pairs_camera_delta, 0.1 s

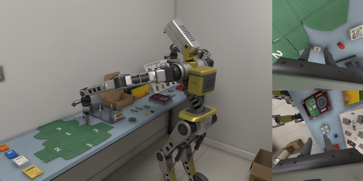R 323 -166 1983, 0 95 32, -64 -24 73, 39. L -346 211 1598, 0 95 31, -17 -31 94, 42. Base. Camera 727, 0 -95 -32

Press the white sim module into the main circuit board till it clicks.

R: position x=+0 y=+0 z=+0 | L: position x=+0 y=+0 z=+0 rotation rx=+0.0 ry=+0.1 rz=-0.2 grip=-40 | base forward=+0 left=+0 turn_left=+0.0
